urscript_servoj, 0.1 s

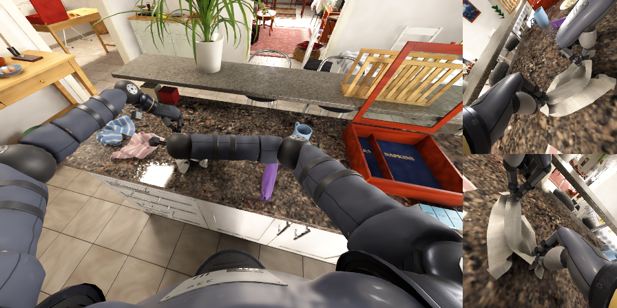R joints 67 0 -84 89 28 -103 98, 522 80 42, 3 -2 -100, 95 -31 4, 0, tips 13 38 125, 25 47 125, 5 49 125, -10 43 56, -22 42 51. L joints 76 36 -77 63 109 -67 -57, 639 176 83, 1 -2 -100, -23 97 -2, 0, tips 16 -46 123, 26 -51 126, 5 -41 122, -10 -43 56, -22 -41 51. Torso joints 752. Base. Head -6 52. Camera 125 -7 547, 62 -6 -78, -10 -100 0
servoj([1.1694, 0.0041, -1.4699, 1.5533, 0.4914, -1.8034, 1.7191]) # right
rq_move(255) # right
set_thumb([0.013, 0.038, 0.125]) # right
set_index([0.025, 0.047, 0.125]) # right
set_middle([0.005, 0.049, 0.125]) # right
set_ring([-0.010, 0.043, 0.056]) # right
set_little([-0.022, 0.042, 0.051]) # right
servoj([1.3348, 0.6287, -1.3392, 1.1083, 1.9040, -1.1651, -1.0012]) # left
rq_move(255) # left
set_thumb([0.016, -0.046, 0.123]) # left
set_index([0.026, -0.051, 0.126]) # left
set_middle([0.005, -0.041, 0.122]) # left
set_ring([-0.010, -0.043, 0.056]) # left
set_little([-0.022, -0.041, 0.051]) # left
set_torso([0.752])
set_base([0.000, 0.000, 0.0000])
set_head([-0.0990, 0.9019])

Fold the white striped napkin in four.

servoj([1.1725, 0.0084, -1.4678, 1.5625, 0.4942, -1.8037, 1.7127]) # right
set_thumb([0.016, 0.056, 0.119]) # right
set_index([0.022, 0.041, 0.122]) # right
set_middle([0.006, 0.042, 0.121]) # right
set_little([-0.021, 0.042, 0.051]) # right
servoj([1.3369, 0.6313, -1.3380, 1.1128, 1.9050, -1.1695, -1.0015]) # left
set_thumb([0.019, -0.070, 0.111]) # left
set_index([0.019, -0.034, 0.119]) # left
set_middle([0.004, -0.034, 0.118]) # left
set_little([-0.021, -0.041, 0.051]) # left
set_base([0.000, 0.000, -0.0002])
